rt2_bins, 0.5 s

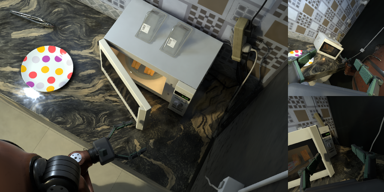R 177 -538 167, 18 -98 -7, -98 -18 -2, 116. L 427 83 388, 2 -100 -7, -95 -5 32, 138. Camera -190 -361 1601, 34 -16 -92, -28 -96 7

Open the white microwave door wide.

0 112 71 111 140 130 194 137 128 128 128 128 128 128 0
